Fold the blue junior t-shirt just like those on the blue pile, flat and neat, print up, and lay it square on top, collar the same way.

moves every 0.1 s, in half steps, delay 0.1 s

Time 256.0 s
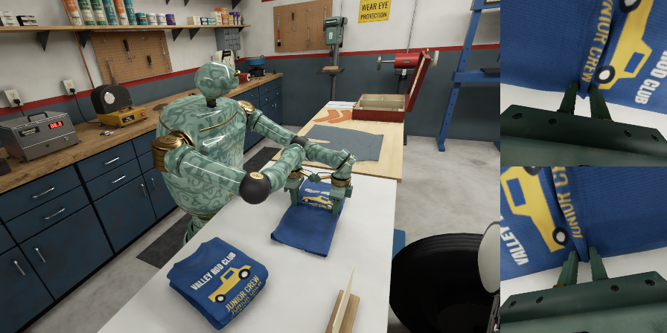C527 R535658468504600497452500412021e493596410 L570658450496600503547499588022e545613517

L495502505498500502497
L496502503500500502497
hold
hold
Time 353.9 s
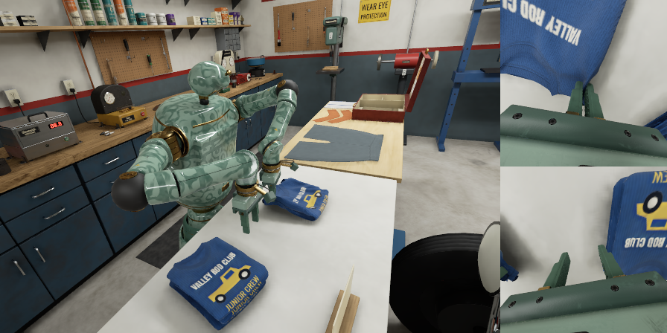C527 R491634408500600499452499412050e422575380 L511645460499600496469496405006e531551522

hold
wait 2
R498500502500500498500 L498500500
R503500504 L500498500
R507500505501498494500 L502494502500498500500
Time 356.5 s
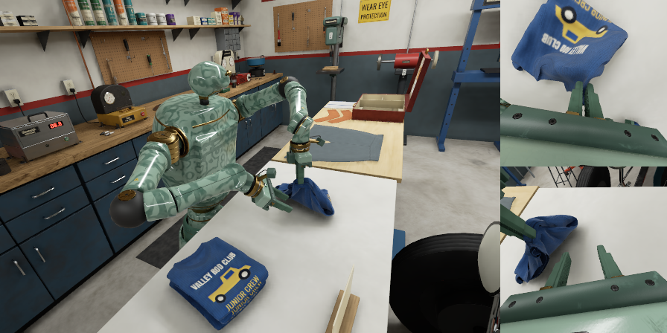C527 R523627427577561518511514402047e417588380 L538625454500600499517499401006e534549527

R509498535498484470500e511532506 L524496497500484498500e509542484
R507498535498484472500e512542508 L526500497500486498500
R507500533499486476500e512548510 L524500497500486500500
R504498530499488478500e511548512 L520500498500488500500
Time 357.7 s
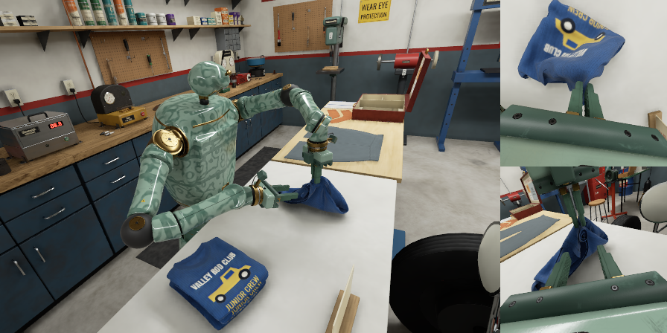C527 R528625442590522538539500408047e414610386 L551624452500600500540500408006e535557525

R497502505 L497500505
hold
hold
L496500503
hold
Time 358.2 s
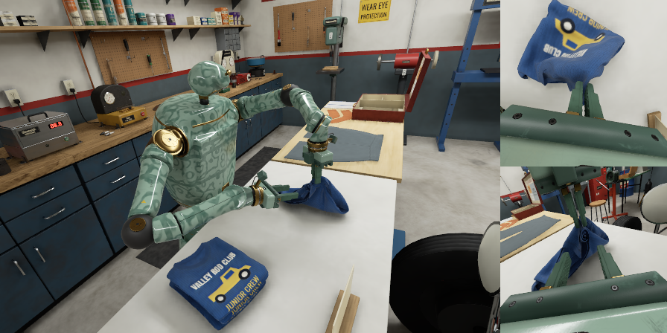C527 R529625442590521538539500408047e414611386 L551624452500600500540500408006e535557525

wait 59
R499504504500500498497
R503506504500500498493
R507510505
R511514506500500500495e530516506
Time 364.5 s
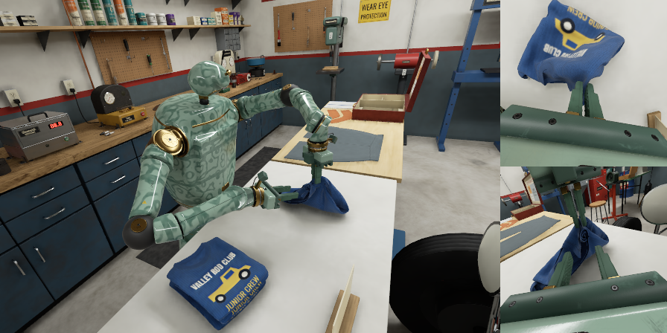C527 R529626442590521538539499408040e414612387 L551624452500600500540500408006e535557525

R518518507e533522510
R522520506500500500494e535522513
R520518506e533520514
R518520507500500500496e533520514
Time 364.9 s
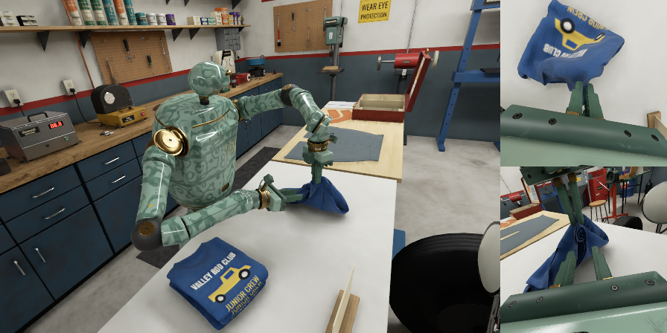C527 R534629443590521539540499408029e418616389 L551624452500600500540500408006e535557525

R517518505e533518512
R515514505e531512510
R509512506e526508509
R503508505e522504506
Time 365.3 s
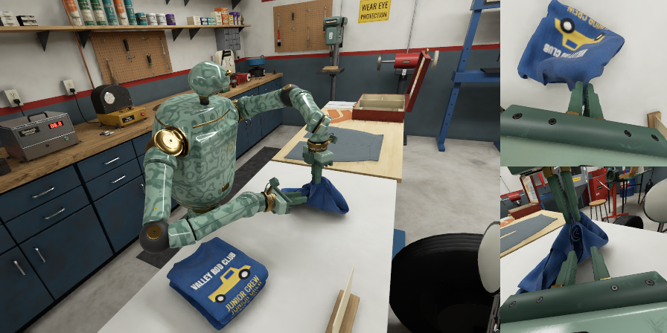C527 R538633443590521539540499408025e421620391 L551624452500600500540500408006e535557525

Re519500502
R498502502
hold
hold
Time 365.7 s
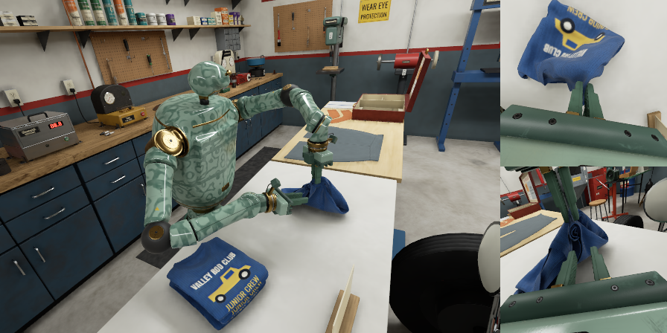C527 R539633443590521539540499408025e422622392 L551624452500600500540500408006e535557525

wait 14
R503500505
R509498506
R512496508e530502506
R510498510e528506508
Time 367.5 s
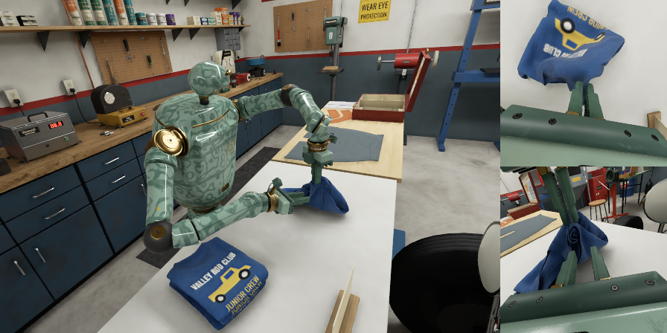C527 R541633443590521538540499408025e423622393 L551624452500600500540500408006e535557525

R508500509e527502505
R506500509e527498503
R508500511e529498504
R513500512e534498507
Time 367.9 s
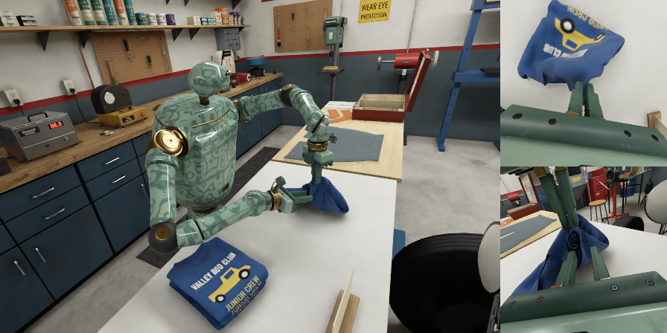C527 R543632444590521539540499408025e426623394 L551624452500600500540500408006e535557525

R515500513
R515500513
R513502512
R506502509500500500494
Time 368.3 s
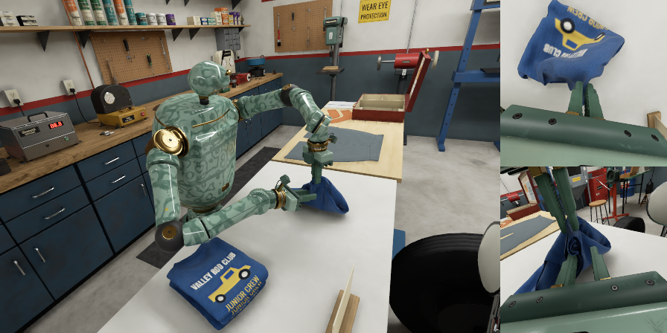C527 R547632446590521539540499408025e430624396 L551624452500600500540500408006e535557525

hold
R495500507500500500495
R496500509
R496500509500500500496
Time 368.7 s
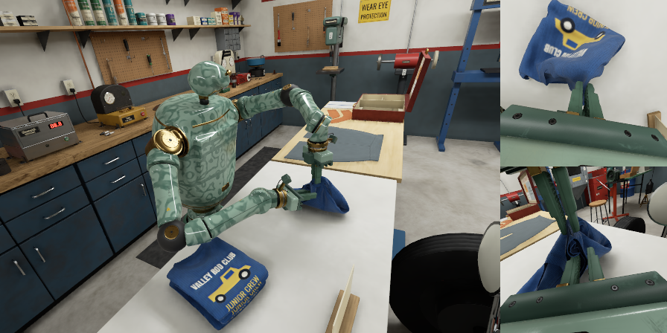C527 R548633447590521539540499408014e431625396 L551624452500600500540500408006e535557525

hold
R495502507500500500497
R495502507
hold
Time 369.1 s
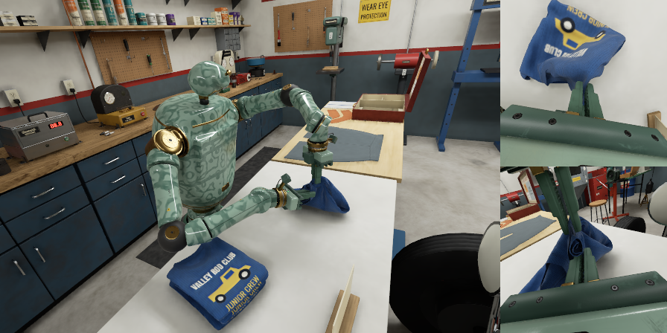C527 R548633448590521538539499408004e431626397 L551624452500600500540500408006e535557525

R495500505
R495500505500500500495
hold
hold
Re513502503
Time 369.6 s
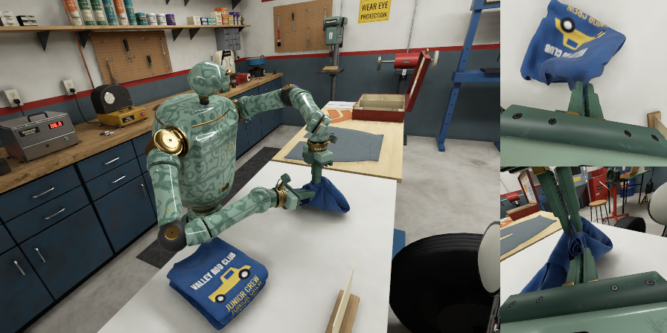C527 R548632448590521538539499408003e431626397 L551624452500600500540500408006e535557525

hold
hold
hold
hold
hold
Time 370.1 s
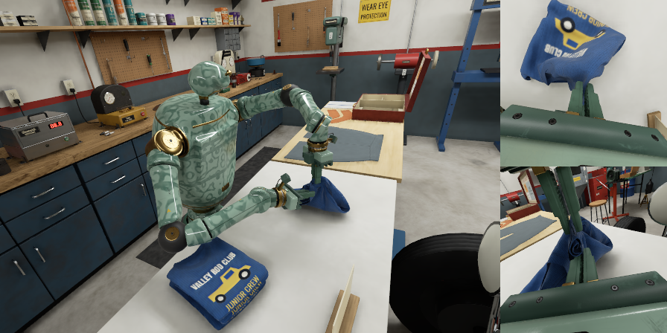C527 R548632448590521538539499408003e431627398 L551624452500600500540500408006e535557525

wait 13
L496500503500498500508
hold
L497500505500500500508
hold
hold
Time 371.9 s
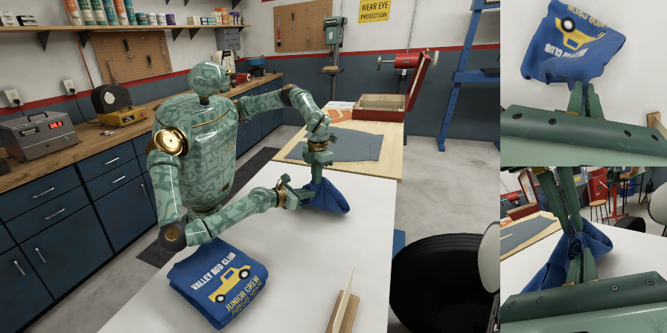C527 R548633448590521538539499408003e431627398 L551624452500600500541500409007e535557525

L496498503
L495496503
L495492505
L495490507
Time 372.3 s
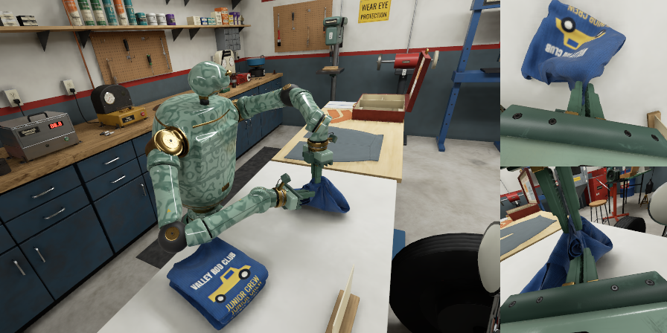C527 R548632448590521538539499408003e431627398 L551623452500600500540500409007e535557525

L495490505
R495502505 L495490505
L495490505
L495492505
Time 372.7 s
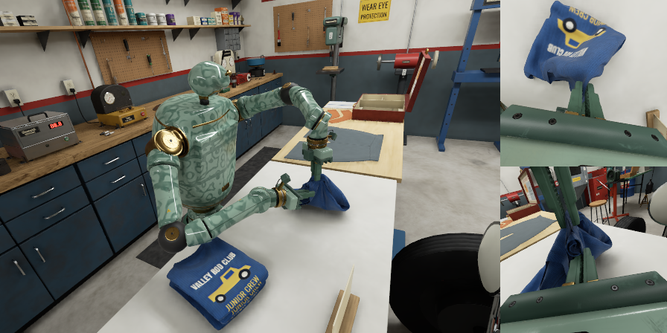C527 R548632448590521538539499408003e431627398 L551621452500600500541500409007e535555526

L497494505
L497496505
hold
hold
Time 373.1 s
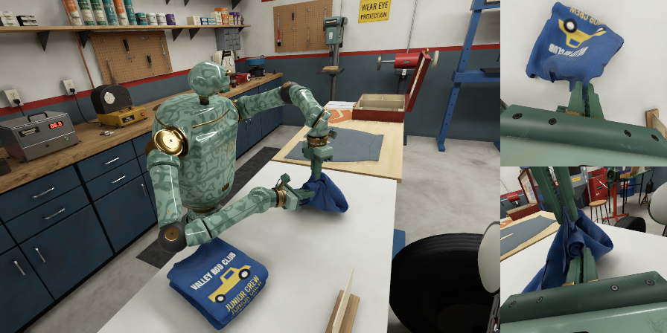C527 R548633448590521538539500408003e430627398 L551619453500600500541500409006e535554526

hold
hold
hold
hold
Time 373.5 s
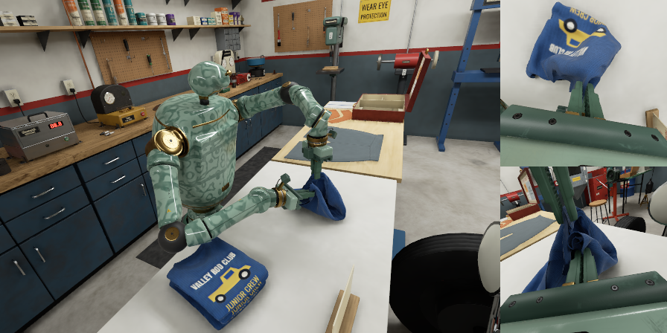C527 R548633448590521538539499408003e430627398 L551619453500600500541500409006e535554526

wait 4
L496500503500500500490
L497500505
R496500503 L497498505500502500500
R496498503 L499498506
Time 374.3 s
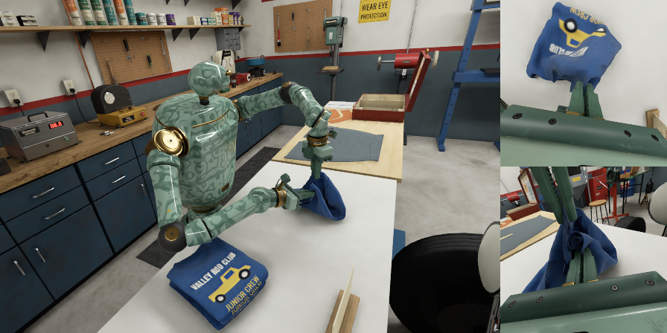C527 R548633448590521538539499408003e430627398 L551619453500600500540500408005e535554526

R494498501 L499498506500502498500
R494498501 L498496509500502498500
R494496499 L498494509500504500500
R494496499 L500494508500504500500
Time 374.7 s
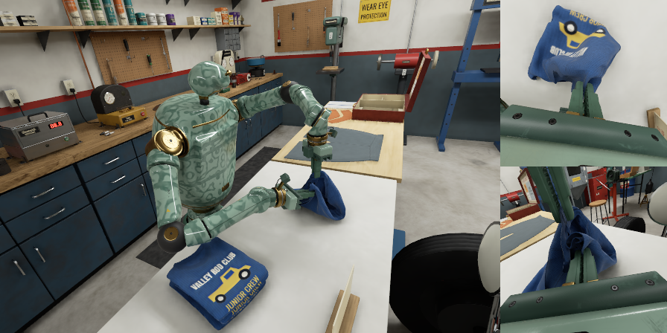C527 R547632448590521538539499408003e430627397 L551618454500600500538500408005e536554527

R494496499 L502494510500504500500
R493496497 L502492512500506500500
R493494497 L502492512500506500500
R493492497 L502492512500508500500
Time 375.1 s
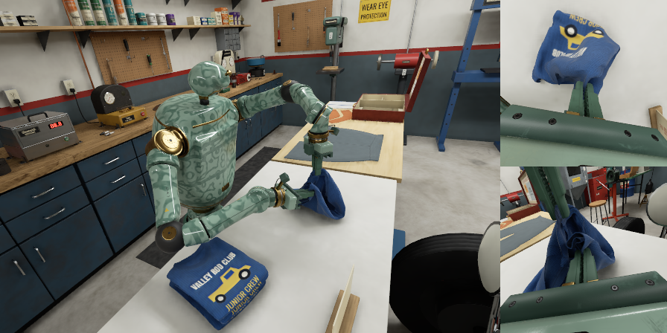C527 R547631446590521538539499408003e429626396 L552617455500600500534500406005e536553528

R493492495 L503490514500510500500
R493492495 L503488514500510498500
R493490495 L503488514500510498500
R493490493 L503488516500512500500
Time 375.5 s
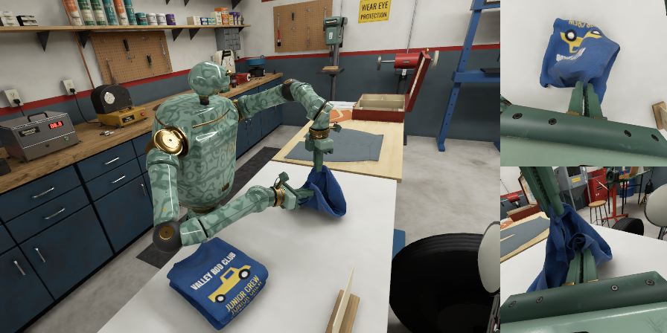C527 R546629444590521538539499408003e429624395 L554614457500600500528500404005e537553531

R490488492498498500500 L504486518500514500500
R491488494496498501500 L504486518500514500500
R493486493494498501500 L504486518500516500500
R492486491494498501500 L506484517500518500500
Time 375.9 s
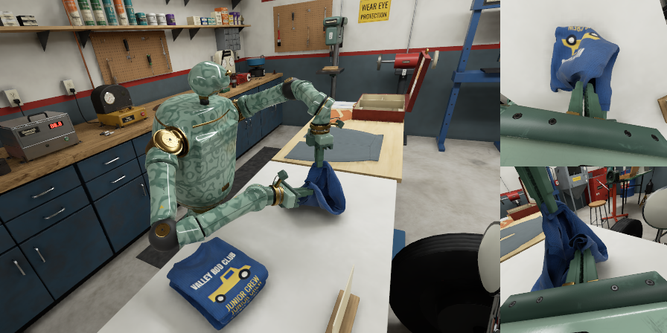C527 R545626442590522539540498408003e427620392 L555611461500600500517500402005e538552534

R492484491494498501500 L508482519500520500500
R492482491492498500500 L508482519502520500500
R492482491492498500500 L506482519500522500500
R490482492492498500500 L506480521500524500500
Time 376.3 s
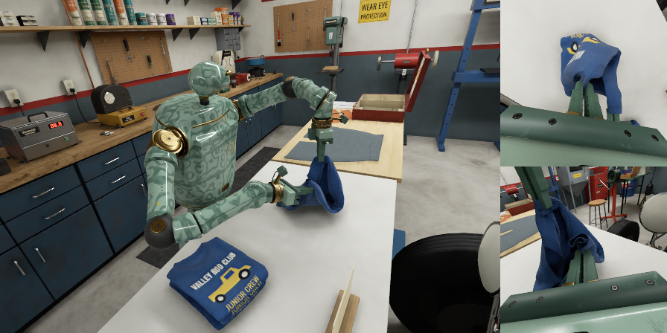C527 R544622439589524539541493409003e427615389 L558607464500600500503500400005e539551537

R492480491490498500500 L509480523500524498500
R492478489490498502500 L510480520500526498500
R494478489490496502500 L510478520500528500500
R496476489488496500500 L512478520500528500500
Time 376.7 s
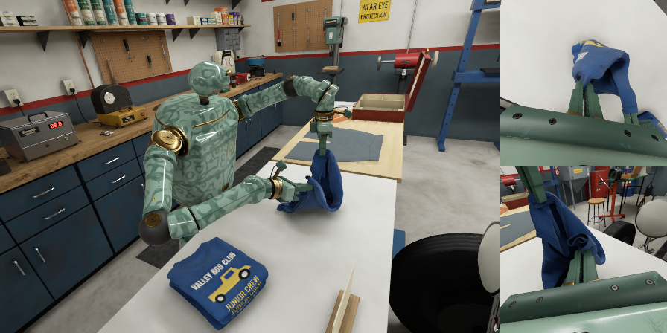C527 R543618436588528538543487411003e426608386 L560603468500600500483500401005e540550541

R497472486488496500500 L517476521500530500500
R499470486488496500500 L519476523500530500500
R501468484486496501500 L521476520499530496500
R503466483486496501500 L522474520499532494500
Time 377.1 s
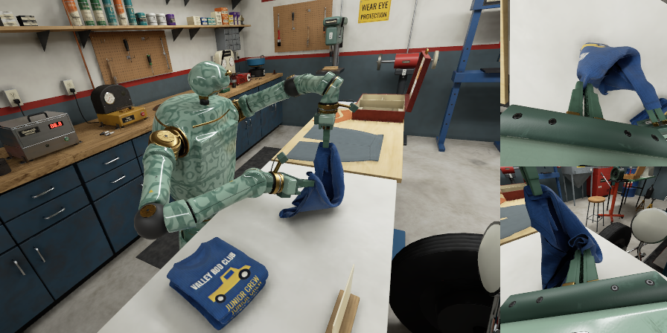C527 R543611432587532538546479413003e426600383 L565597472500600500462500408005e541550543

R505464483486498501500 L524472519498534492500
R506466480486498501500 L526474519498534490500
R506464480484496501500 L526474517498534490500
R508462480484496501500 L528472517498534488500
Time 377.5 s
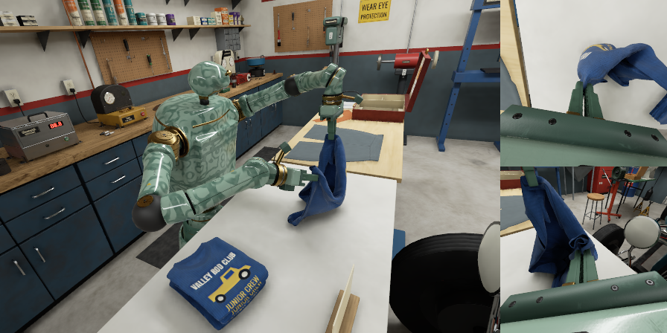C527 R545603427586537536548471417003e428593382 L571591476505600498440501420005e542550546

R508462480484496501500 L528472517497534486500
R510462480484496501500 L530474516497536486500
R510462480484496499500 L530474514497536486500
R510464480484496499500 L528474515497534484500
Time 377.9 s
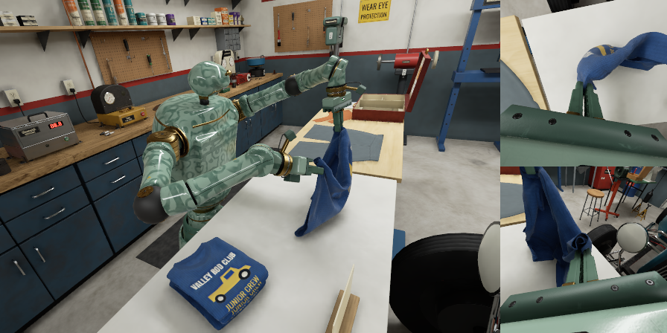C527 R548595421584542534551461423003e431586382 L579585478513599493421506439005e543551549

R508466480484496501500 L526476515498534482500
R508466480484496501500 L525476513500534482500
R509468482484498501500 L523476512500532482500
R509470482484498499500 L521478512500532482500
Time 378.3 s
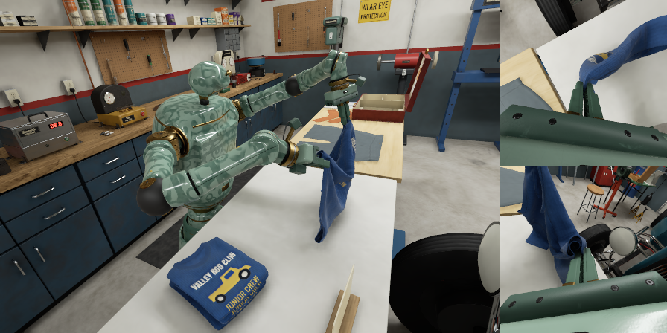C527 R550587416583547532553453430003e434581382 L585580481522597488409516461005e544552552

R507470484484496499500 L521478512500532480500
R507472484484496501500 L521478512502530479500
R507474482484496501500 L518480510502528481500
R507474482484496501500 L518480510502526481500
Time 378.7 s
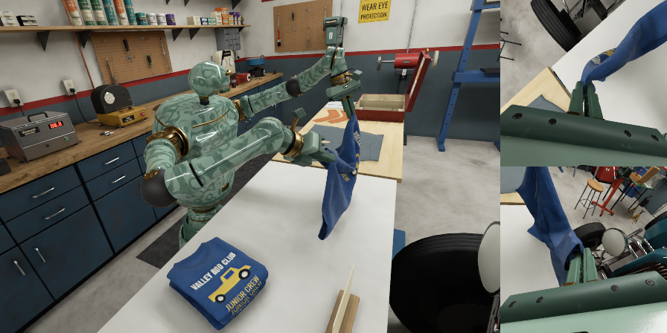C527 R552581412581551528556445437003e437576383 L591575483532593483406530483005e545553555

R507474484486498501500 L518480510502526479500
R507474486488498500500 L518482509502524479500
R507476486488498500500 L518482509504522481500
R505478487486498501500 L518482507505522483500e501510485
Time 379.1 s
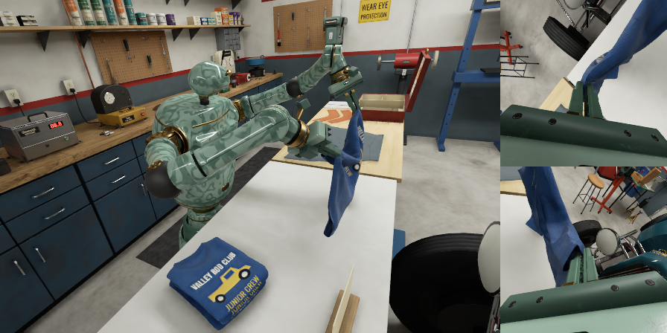C527 R555575408580554525558440445003e440571385 L596571484542588478410543501005e546555558

R505478487488498500500 L516484507503520483500e502508489
R506478489488496500500 L514484507503518483500
R506480489490496500500 L514486507505516483500
R506480489490498500500 L514486507505516483500
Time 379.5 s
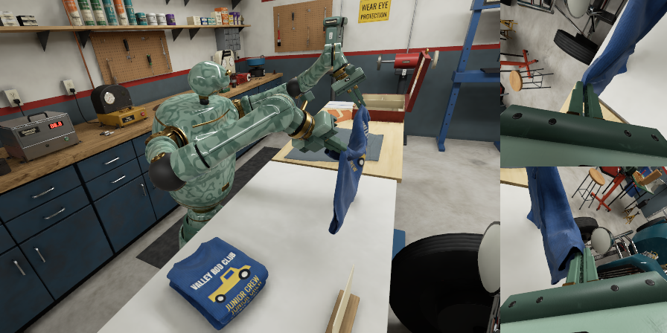C527 R557570405579557521560436452003e443566386 L601567485549583474417553516005e546556560

R504482489490498500500 L513486505503514485500
R504482491492498500500 L511488506503512487500
R504484491492498500500 L511488506503510487500
R504486491492500500500 L511488504501510487500
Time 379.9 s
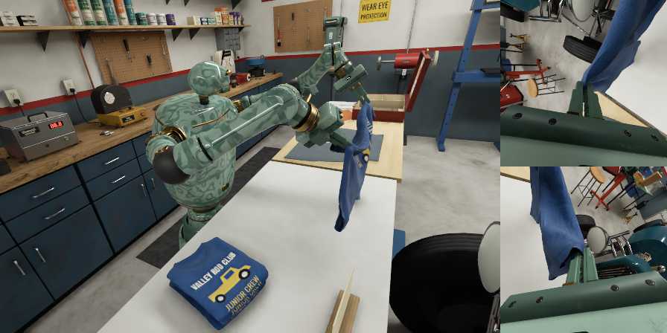C527 R559566402579559519561433457003e446563388 L605564486554579471425561526005e547557561

R504486491492500500500 L509490504502510489500
R503486493494498501500 L507490507502508489500
R503486493494498501500 L507490505502508491500
R503488493 L507492503502506491500
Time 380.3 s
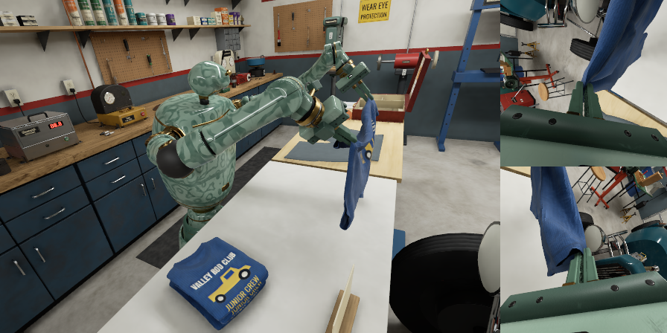C527 R560563399578560517561431461003e448560390 L608562487558575469432566532005e547558562

R503492493496500499500 L507492503501504494500
R501492496496498499500 L505492503501504494500
R500492498496498499500 L503494504499502494500
R500492498496500501500 L503496504
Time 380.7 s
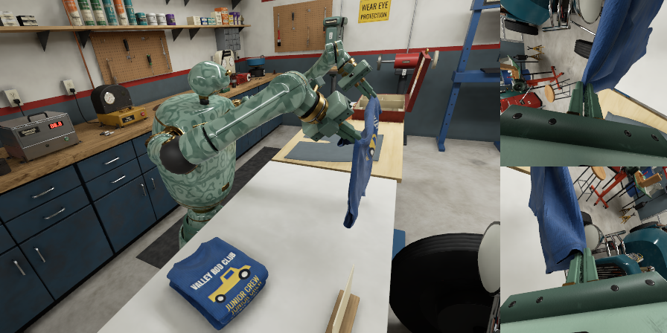C527 R562561398578561516562430464003e450558392 L610560487561573468436569535005e547558562

R500492498 L503496504498500498500
R500494498498500500500 L502496502
R500496498498500498500 L500496502499500496500
R498496498 L498496502
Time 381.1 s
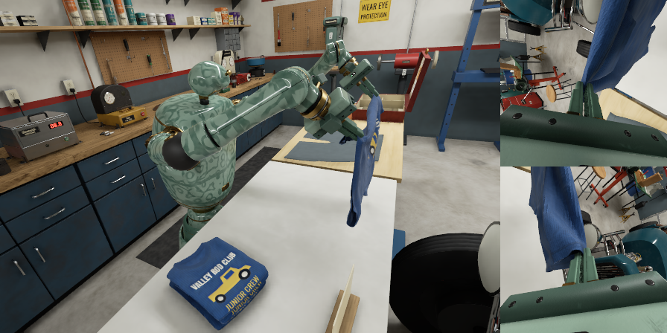C527 R563559397578561515562430465003e452557393 L612559487561572467437570534005e547558562

hold
R496498503498498500500 L496498503
hold
R496500503
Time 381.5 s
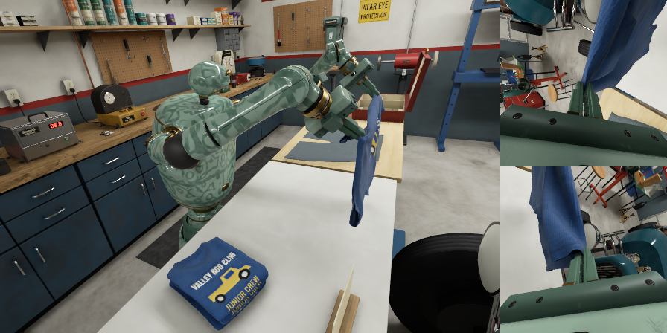C527 R563559396578561515562429466003e452556393 L613559487562571467438570534005e547558562

R496500501 L495500503
hold
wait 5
R493502504
R491504504 L493502504
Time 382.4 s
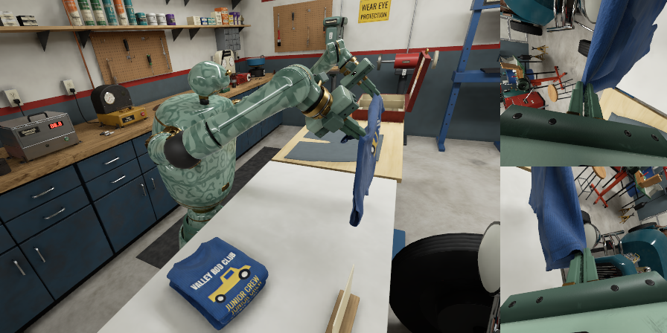C527 R563559396578561515562429467003e453556394 L613559487562571467438570534005e547558561

R491506506 L489506504
R489508508500500502500 L487508507500500502500
R486512509 L486510509
R482514510501500504500 L482514510500502502500
